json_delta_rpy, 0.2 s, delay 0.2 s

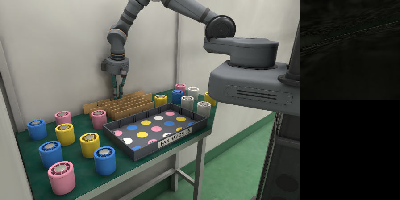R 623 39 48, 15 -6 -99, 14 -99 8, 13. Base. Camera 10 747 389, 48 -80 -36, -86 -51 -1

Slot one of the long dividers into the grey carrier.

{"arm": {"grip": 0.00}}
